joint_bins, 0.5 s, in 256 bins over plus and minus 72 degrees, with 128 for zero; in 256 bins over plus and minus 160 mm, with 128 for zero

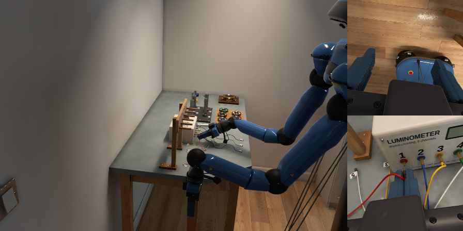R joints 27 13 80 40 -46 -48, 662 -399 44, 86 8 -51, 9 -100 0, 5. L joints 8 25 85 0 -110 -8, 571 285 57, 0 0 -100, 0 -100 0, 94. Torso joints 657. Base. Camera 409 1351 888, 22 -90 -37, -97 -25 3

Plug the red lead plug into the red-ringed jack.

127 130 126 128 129 128 0 128 128 128 128 128 128 255 128 128 128 128
